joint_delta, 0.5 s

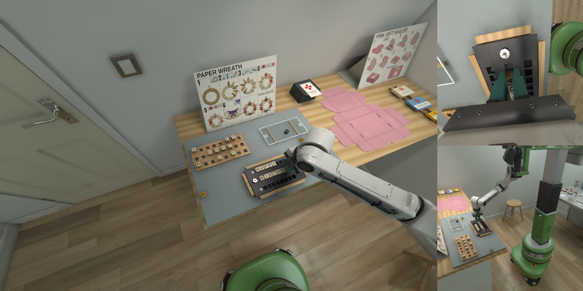R joints 104 55 -125 123 42 -86 -57, 611 -191 60, 0 -1 -100, -100 0 0, 17. Torso joints 587. Base. Head -20 61. Camera 504 172 670, 46 -17 -87, -34 -94 0

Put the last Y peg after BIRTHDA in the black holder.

R500502503505503496501511 B500500500 E501500
